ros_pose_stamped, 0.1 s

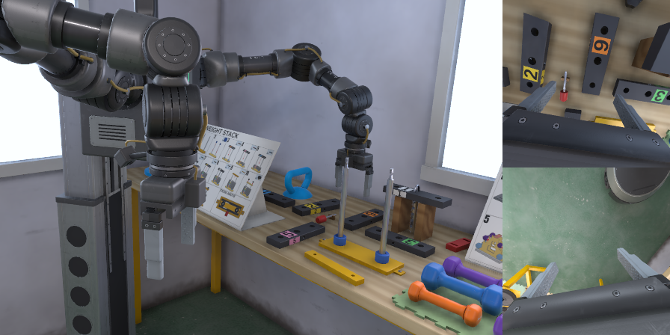R 354 -550 1015, 0 0 -100, 0 100 0, 110. L 596 340 883, 2 3 -100, 78 -62 -1, 107. Base. Camera 604 -1134 1308, -22 94 -25, 97 24 3
right_pose: {position: {x: 0.3539, y: -0.5500, z: 1.0154}, orientation: {x: 0.000, y: 1.000, z: 0.000, w: 0.000}}
right_gripper: {position: 0.1100}
left_pose: {position: {x: 0.5962, y: 0.3398, z: 0.8831}, orientation: {x: -0.901, y: -0.434, z: -0.014, w: 0.011}}
left_gripper: {position: 0.1067}
base: {forward: 0.0000, left: 0.0000, turn_left: 0.000}

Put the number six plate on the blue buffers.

right_pose: {position: {x: 0.3537, y: -0.5505, z: 1.0150}, orientation: {x: 0.000, y: 1.000, z: 0.000, w: 0.000}}
left_pose: {position: {x: 0.6031, y: 0.3559, z: 0.8518}, orientation: {x: -0.894, y: -0.448, z: -0.009, w: 0.003}}
base: {forward: 0.0001, left: 0.0000, turn_left: 0.000}
